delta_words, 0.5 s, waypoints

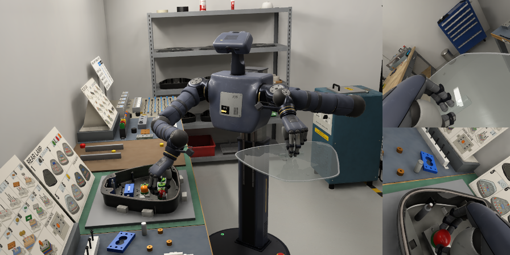R -144 677 1377, 0 100 0, -82 0 -57, 23, tips 15 28 124, 24 66 125, 6 66 125, -9 41 58, -21 40 53. L 342 501 1294, 3 98 -18, -15 19 97, 7, tips 16 -36 124, 24 -58 125, 7 -57 126, -10 -43 56, -22 -42 51. Base. Camera 734, -1 29 96, 100 4 0

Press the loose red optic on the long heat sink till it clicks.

R right 1 down 1 tipaway 0 open 9t500495500i500505501m500505500r500499501l500499501 L up 2 away 1 tipaway 0 close 7t502480492i498510496m499511494r500500500l501501501 B500500500
